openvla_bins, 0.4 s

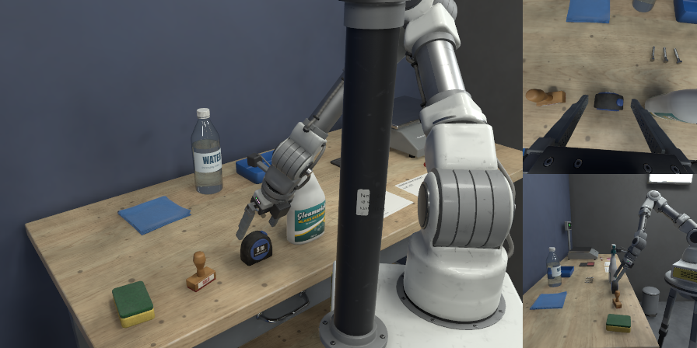R -9 121 1094, -28 61 74, 81 -27 53, 80. Camera 654, -3 -91 -42

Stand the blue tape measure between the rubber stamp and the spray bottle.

135 90 97 128 128 128 255
